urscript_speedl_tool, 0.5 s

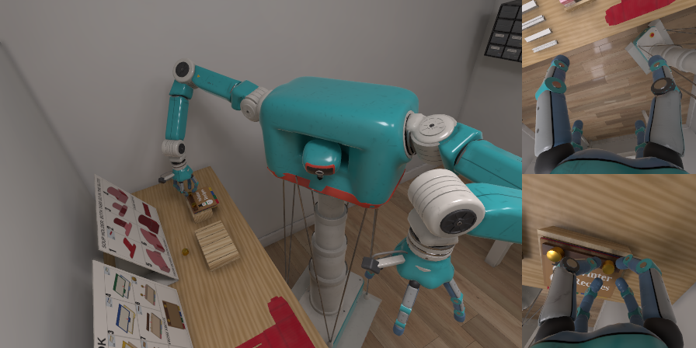R -396 763 964, 0 100 0, 6 0 100, 34, tips 0 -24 123, 22 0 123, 0 23 123, -22 0 123. L 212 496 287, 0 100 0, -81 0 59, 126, tips 0 73 123, 73 0 123, 0 -73 123, -73 0 123. Base. Camera 851, -6 59 80, 99 11 0

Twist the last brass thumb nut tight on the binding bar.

speedl(in_tool([-0.001, 0.001, -0.043, 0.00, 0.00, 0.00]), a=5) # right
rq_move(189) # right
set_thumb([0.000, 0.000, 0.000]) # right
set_index([0.000, 0.000, 0.000]) # right
set_middle([0.000, 0.000, 0.000]) # right
set_ring([0.000, 0.000, 0.000]) # right
speedl(in_tool([0.000, 0.000, 0.000, 0.00, 0.00, 0.00]), a=5) # left
rq_move(0) # left
set_thumb([0.000, 0.000, 0.000]) # left
set_index([0.000, 0.000, 0.000]) # left
set_middle([0.000, 0.000, 0.000]) # left
set_ring([0.000, 0.000, 0.000]) # left
set_base([0.000, 0.000, 0.000])
